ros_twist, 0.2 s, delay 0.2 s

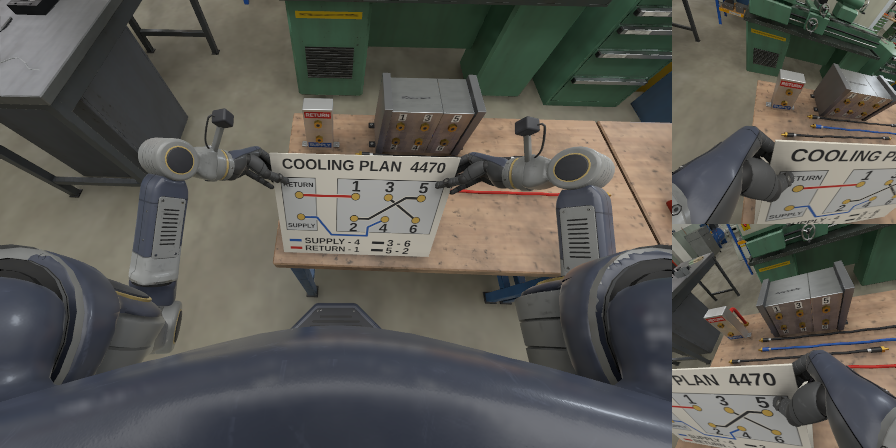R 421 -245 1076, -11 75 -65, 91 -19 -37, 0, tips 16 39 124, 27 51 124, 4 52 124, -13 52 122, -27 51 110. L 433 122 1077, -16 -75 -64, -92 -12 37, 0, tips 15 -40 124, 19 -52 124, 4 -53 125, -12 -53 122, -27 -51 110. Base. Head 0 66. Camera 92 -1 1575, 41 0 -91, 0 -100 0

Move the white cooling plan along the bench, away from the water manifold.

right_twist: {linear: {x: 0.002, y: 0.003, z: 0.085}, angular: {x: 0.00, y: 0.00, z: 0.00}}
right_gripper: {position: 0.000}
right_thumb: {thumb_x: 0.000, thumb_y: 0.000, thumb_z: 0.000}
right_index: {index_x: 0.000, index_y: 0.000, index_z: 0.000}
right_middle: {middle_x: 0.000, middle_y: 0.000, middle_z: 0.000}
right_ring: {ring_x: 0.000, ring_y: 0.000, ring_z: 0.000}
right_little: {little_x: 0.000, little_y: 0.000, little_z: 0.000}
left_twist: {linear: {x: 0.001, y: -0.002, z: 0.084}, angular: {x: 0.00, y: 0.00, z: 0.00}}
left_gripper: {position: 0.000}
left_thumb: {thumb_x: 0.000, thumb_y: 0.000, thumb_z: 0.000}
left_index: {index_x: 0.000, index_y: 0.000, index_z: 0.000}
left_middle: {middle_x: 0.000, middle_y: 0.000, middle_z: 0.000}
left_ring: {ring_x: 0.000, ring_y: 0.000, ring_z: 0.000}
left_little: {little_x: 0.000, little_y: 0.000, little_z: 0.000}
cmd_vel: {linear: {x: 0.000, y: 0.000}, angular: {z: 0.00}}
head: {pan: 0.00, tilt: 0.00}
